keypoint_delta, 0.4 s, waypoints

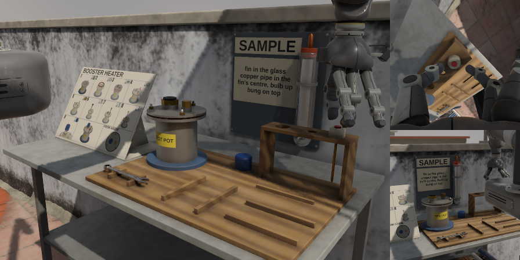R 339 175 802, -1 100 0, 0 0 -100, 50, tips 0 -38 176, 30 124 157, 0 35 178, -30 125 157. Base. Camera 385, 0 26 97, 100 0 0

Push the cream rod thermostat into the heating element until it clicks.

R500529501501500507502502498t500500500i500499500m500500500r500500500 B500500500
